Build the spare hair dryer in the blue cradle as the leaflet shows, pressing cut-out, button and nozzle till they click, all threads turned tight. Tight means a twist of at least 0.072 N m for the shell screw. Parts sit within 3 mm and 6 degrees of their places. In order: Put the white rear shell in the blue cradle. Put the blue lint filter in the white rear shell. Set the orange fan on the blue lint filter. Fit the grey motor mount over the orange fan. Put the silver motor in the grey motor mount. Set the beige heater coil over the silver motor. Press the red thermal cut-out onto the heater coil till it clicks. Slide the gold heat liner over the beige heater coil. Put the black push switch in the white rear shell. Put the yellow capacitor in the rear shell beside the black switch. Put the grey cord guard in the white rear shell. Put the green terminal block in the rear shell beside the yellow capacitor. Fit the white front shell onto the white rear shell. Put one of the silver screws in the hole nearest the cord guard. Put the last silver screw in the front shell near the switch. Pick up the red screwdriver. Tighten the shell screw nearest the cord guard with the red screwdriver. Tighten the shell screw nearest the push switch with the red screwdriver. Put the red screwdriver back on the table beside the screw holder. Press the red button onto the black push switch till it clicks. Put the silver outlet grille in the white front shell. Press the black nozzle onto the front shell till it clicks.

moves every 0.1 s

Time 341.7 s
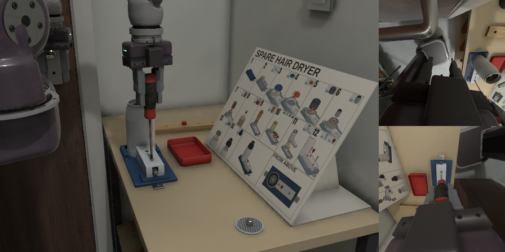C521 R478562450500600498413499450030e460450412 L413559491500600500600500509043e398439465

R500503499500520500500
R500503499500520500500
R500503499501513500500
hold
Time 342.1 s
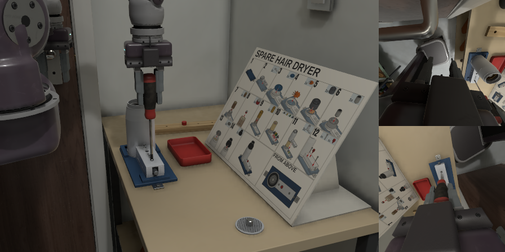C521 R478562450499600498403499476030e460450412 L413559491500600500600500509043e398439465

hold
hold
R500503499500509500500
R500503499500518500500
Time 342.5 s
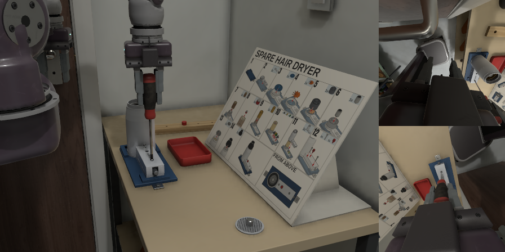C521 R478562450499600499402499483030e460450411 L413559491500600500600500509043e398439465

R500503499500521500500
R500503499500520500500
R500503499500513500500
hold
